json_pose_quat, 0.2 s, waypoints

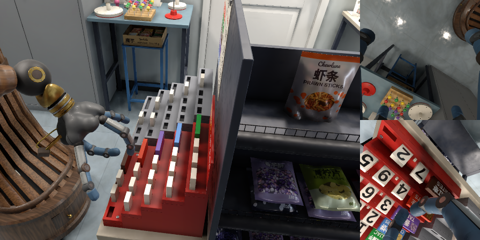R 735 -257 107, 59 12 -80, -19 98 0, 195, tips 0 -142 158, -10 0 160, 0 140 160, -45 0 179. L 426 613 404, 0 0 -100, 0 -100 0, 195, tips 0 110 179, 110 0 179, 0 -110 179, -110 0 179. Camera 1040 -727 665, -21 75 -62, 96 29 4
{"right": {"position": [0.735, -0.257, 0.107], "rotation": [0.317, -0.092, 0.943, 0.030], "gripper": 0.195, "thumb": [0.000, -0.142, 0.158], "index": [-0.010, 0.000, 0.160], "middle": [0.000, 0.140, 0.160], "ring": [-0.045, 0.000, 0.179]}, "left": {"position": [0.426, 0.613, 0.404], "rotation": [0.001, -1.000, 0.000, 0.001], "gripper": 0.195, "thumb": [0.000, 0.110, 0.179], "index": [0.110, 0.000, 0.179], "middle": [0.000, -0.110, 0.179], "ring": [-0.110, 0.000, 0.179]}}

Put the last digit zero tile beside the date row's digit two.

{"right": {"position": [0.735, -0.205, 0.113], "rotation": [0.318, -0.092, 0.943, 0.030], "index": [-0.010, 0.000, 0.161], "middle": [0.000, 0.140, 0.161], "ring": [-0.044, 0.000, 0.179]}, "left": {"position": [0.427, 0.613, 0.404], "rotation": [0.000, -1.000, 0.000, 0.001]}}
